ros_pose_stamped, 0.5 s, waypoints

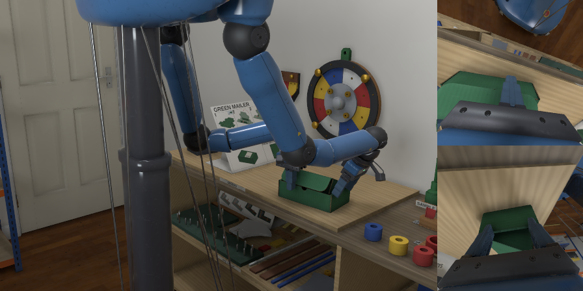R 548 -110 92, -12 41 -90, -96 -29 0, 74. L 417 7 91, 7 3 -100, -29 96 0, 0. Base. Camera -547 -1163 685, 48 83 -29, 87 -50 0
right_pose: {position: {x: 0.5482, y: -0.1101, z: 0.0916}, orientation: {x: -0.782, y: 0.583, z: 0.177, w: 0.132}}
right_gripper: {position: 0.0740}
left_pose: {position: {x: 0.4167, y: 0.0072, z: 0.0905}, orientation: {x: -0.148, y: 0.988, z: 0.008, w: 0.034}}
left_gripper: {position: 0.0000}
base: {forward: 0.0000, left: 0.0000, turn_left: 0.000}

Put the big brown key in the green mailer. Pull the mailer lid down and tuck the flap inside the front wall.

right_pose: {position: {x: 0.5471, y: -0.1094, z: 0.0785}, orientation: {x: -0.784, y: 0.583, z: 0.174, w: 0.125}}
right_gripper: {position: 0.0747}
left_pose: {position: {x: 0.4482, y: 0.0148, z: 0.0995}, orientation: {x: -0.148, y: 0.988, z: 0.007, w: 0.036}}
base: {forward: 0.0001, left: 0.0000, turn_left: 0.000}
